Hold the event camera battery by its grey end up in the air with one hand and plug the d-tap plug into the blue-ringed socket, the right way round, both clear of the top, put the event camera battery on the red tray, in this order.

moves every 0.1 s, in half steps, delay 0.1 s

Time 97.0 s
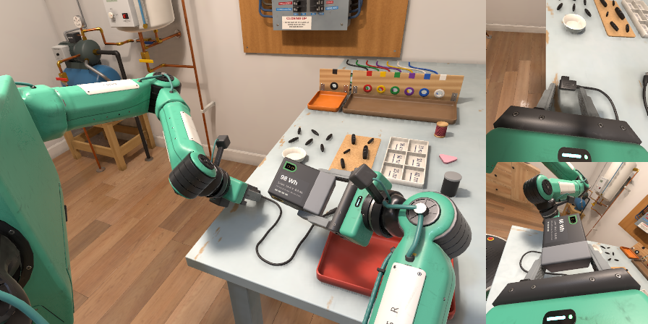C532 R520598375441528575552442563075e502626268 L489630419546569555576500436046e433579474

R497496500 L504500507
hold
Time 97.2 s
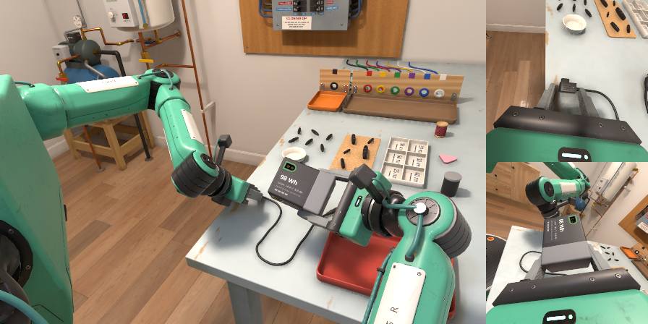C532 R520598375441528575552442563075e502626268 L490631420546569555577500436046e433577475

L497498500
L497498500500500500496
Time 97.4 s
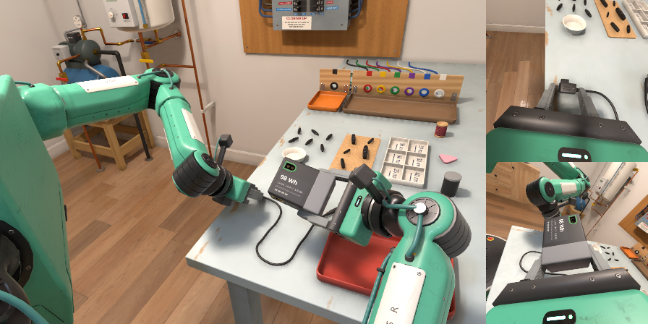C532 R520598375441528575552442563075e502626268 L491630421546570555577500436046e433576475

hold
L497498500500500500460
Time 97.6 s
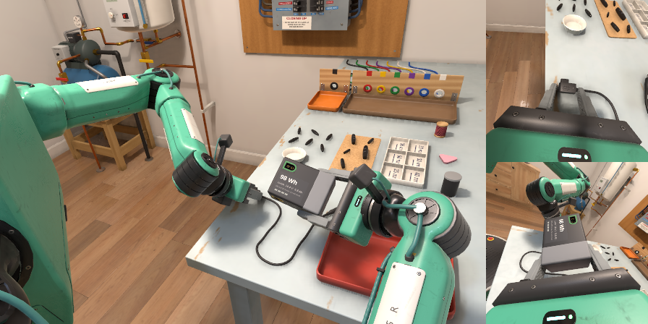C532 R520598375441528575552442563075e502626268 L490630421546570555577500436042e433576475

L497498500500500500460
L497498500500500500490
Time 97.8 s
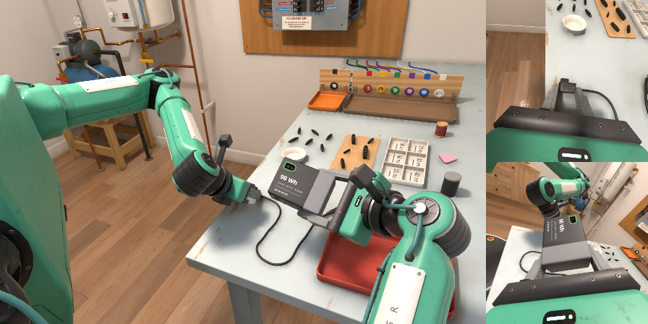C532 R520598375441528575552442563075e502626268 L490630421546570555577500436034e433576475

L497498500500500500490
L499498499500500500490
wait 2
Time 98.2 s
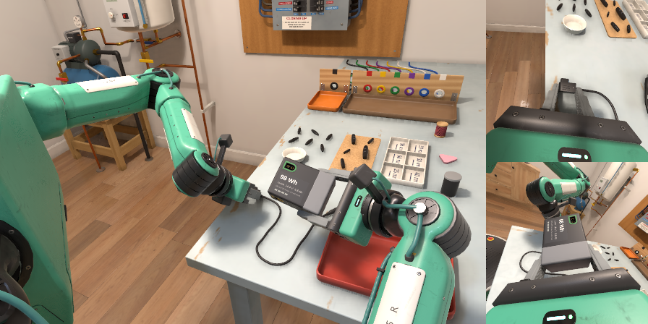C532 R520598376441528575552442563075e502626268 L490630420546570555577500436034e433576475

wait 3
L497474500e504470504
L497450500497502500500e500456508
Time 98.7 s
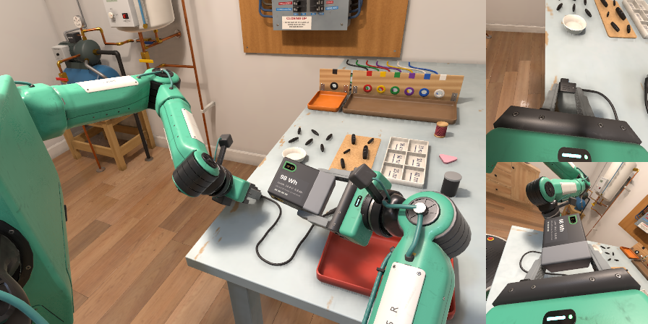C532 R520598376441528575552442563075e502626268 L490630420546570555577500436034e433576475

L496446496489510500500
R494496503 L493454493483520500500
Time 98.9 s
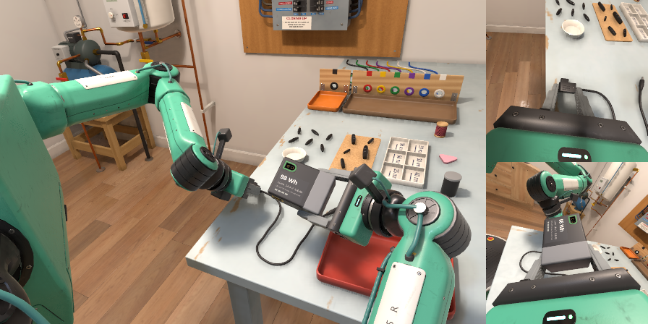C532 R520598376441528575552442563075e502626268 L490625420546570554576500435034e433571476

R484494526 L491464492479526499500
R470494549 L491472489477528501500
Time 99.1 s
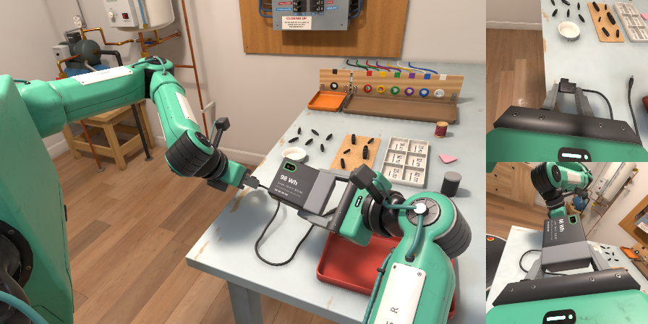C532 R520598376441528575552442563075e502626268 L490620420550573546571496430034e429568479

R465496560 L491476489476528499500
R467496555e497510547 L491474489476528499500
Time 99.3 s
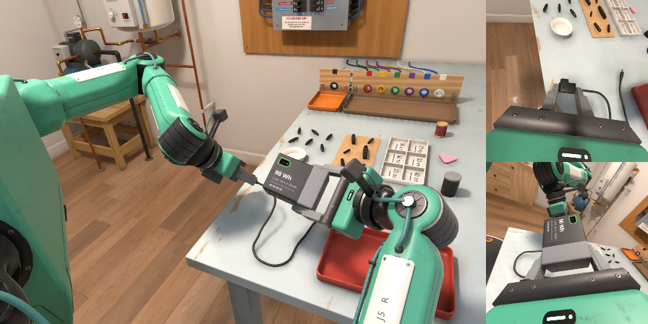C532 R517598381441529575552442563075e503626271 L489618418554577535564490424034e423567483

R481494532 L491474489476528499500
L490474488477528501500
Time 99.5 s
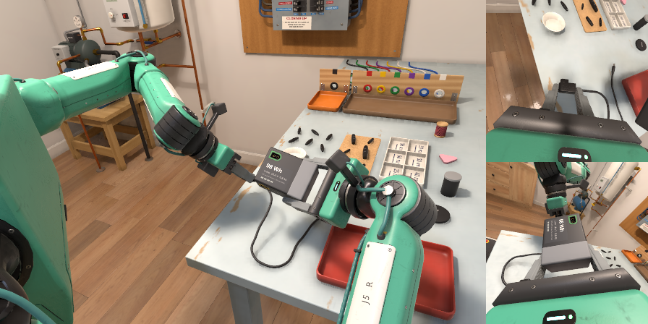C532 R514598387441529575552442563075e502627276 L488615417557579522555482419034e415565487

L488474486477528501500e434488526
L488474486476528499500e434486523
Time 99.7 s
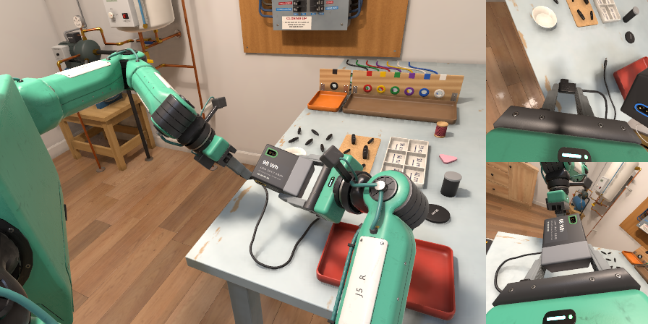C532 R513598389441529575552442563075e502628277 L487612416558581509547475415034e408564490

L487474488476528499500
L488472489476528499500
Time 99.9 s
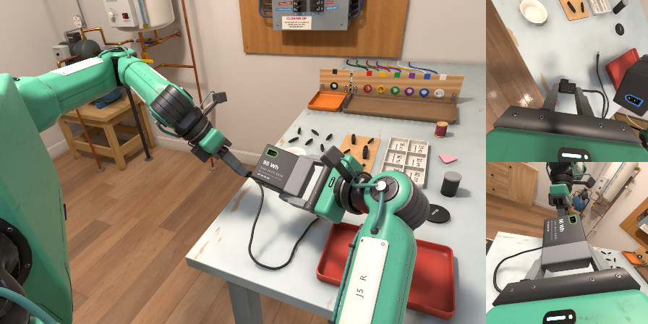C532 R513598388441528575552442563075e502628277 L486610414559581495538468413034e401563492

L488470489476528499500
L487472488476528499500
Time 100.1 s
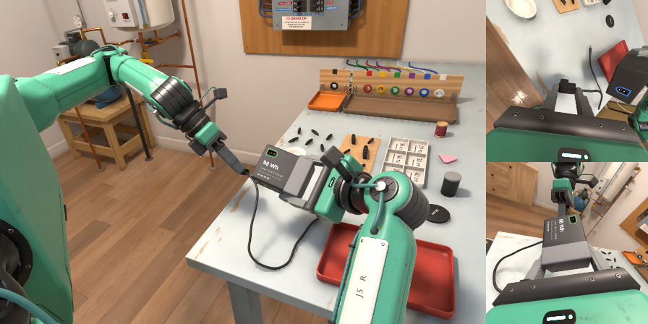C532 R513598389441529575552442563075e502628277 L485607413558580482528460413034e395562494

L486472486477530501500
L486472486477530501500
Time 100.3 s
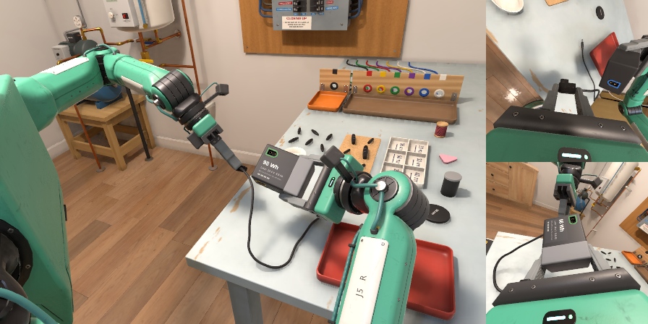C532 R513598389441529575552442563075e502628277 L484604412555577469519452414034e389562495

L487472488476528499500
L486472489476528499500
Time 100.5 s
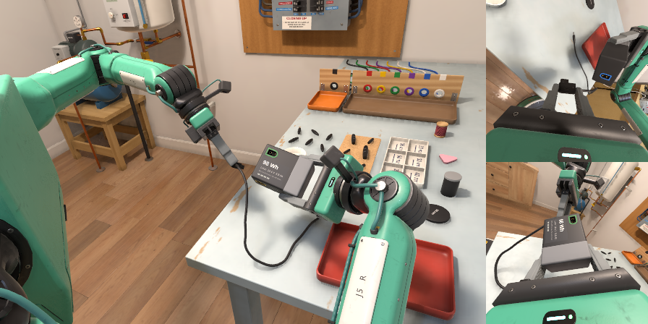C532 R513598389441529575552442563075e502628277 L482601411551574457510445417034e386562496

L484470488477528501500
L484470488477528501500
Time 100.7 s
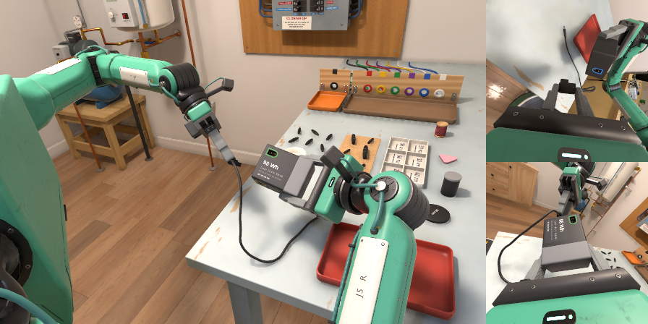C532 R513598389441529575552442563075e502628277 L481598410546570445501438422034e383563496

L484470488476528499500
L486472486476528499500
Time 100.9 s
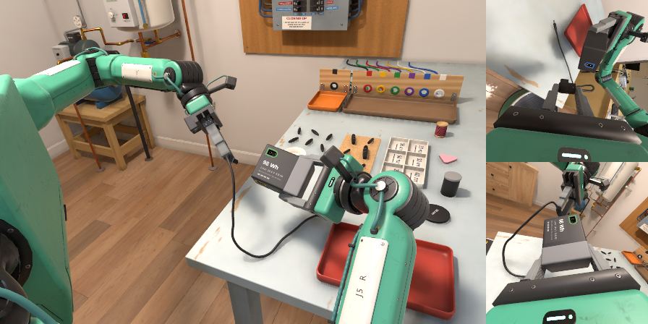C532 R513598389441529575552442563075e502628277 L480595409540565435494431427034e382564496

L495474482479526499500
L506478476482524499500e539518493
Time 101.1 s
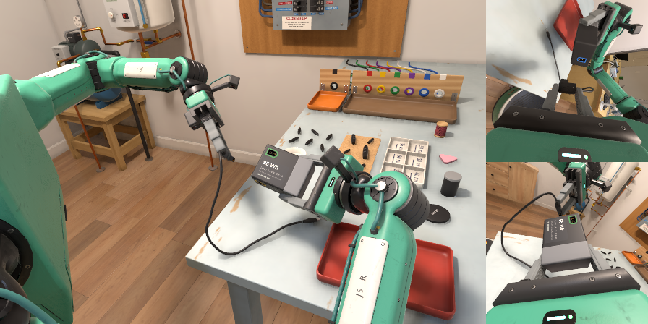C532 R513598389441529575552442563075e502628277 L478592407533559426486425435034e381567496

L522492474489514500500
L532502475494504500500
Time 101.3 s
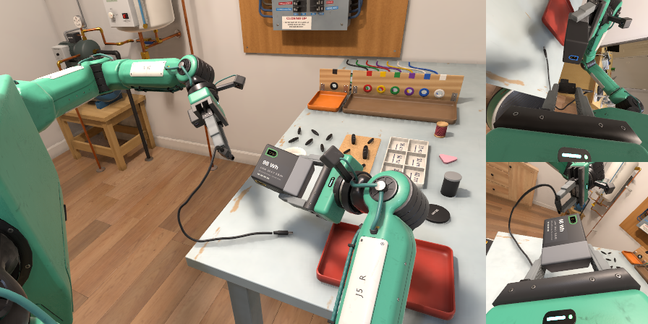C532 R513598389441529575552442563075e502628277 L479589405526553419480421442034e385569495

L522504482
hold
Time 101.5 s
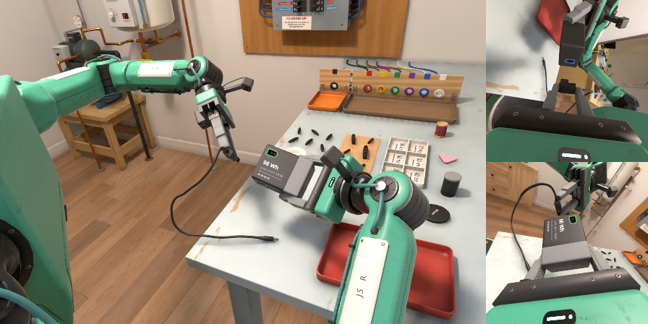C532 R513598389441529575552442563075e502628277 L483590403524551417479419444034e390570495

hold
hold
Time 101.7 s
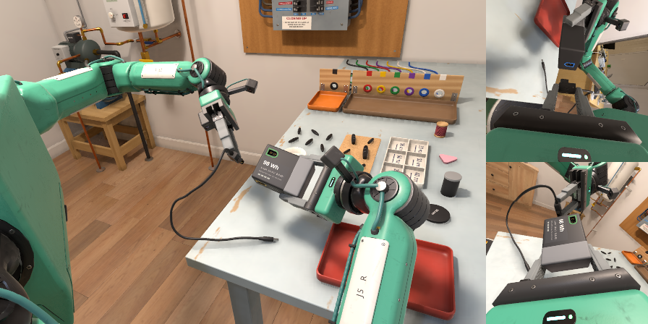C532 R513598389441529575552442563075e502628277 L484590402524551417479419444034e391570494

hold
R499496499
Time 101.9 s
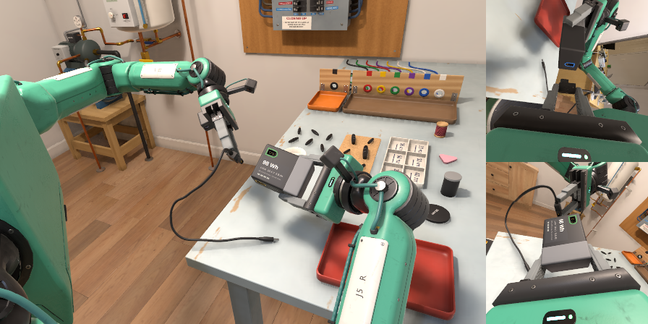C532 R513598389441529575552442563075e502628277 L483590402524551417479419444034e391570494

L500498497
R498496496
